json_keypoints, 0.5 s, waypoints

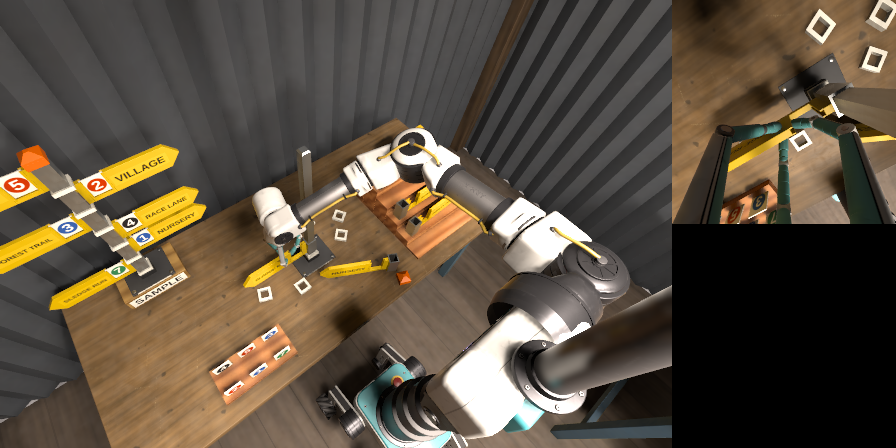R 587 76 104, 0 -5 -100, -87 -49 2, 15, tips 0 -10 199, 17 9 198, -11 5 198. Base. Camera 102 274 1104, 41 -34 -84, -60 -80 3
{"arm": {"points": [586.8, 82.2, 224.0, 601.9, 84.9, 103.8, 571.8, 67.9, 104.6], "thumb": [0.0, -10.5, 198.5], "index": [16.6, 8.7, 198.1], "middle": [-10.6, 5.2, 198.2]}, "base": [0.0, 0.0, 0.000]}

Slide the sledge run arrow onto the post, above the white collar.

{"arm": {"points": [586.9, 82.5, 214.0, 596.2, 82.0, 93.9, 578.4, 72.0, 94.3], "thumb": [-0.5, -2.1, 196.1], "index": [9.3, 3.2, 195.5], "middle": [0.6, -3.4, 193.2]}, "base": [0.0, -0.1, 0.000]}
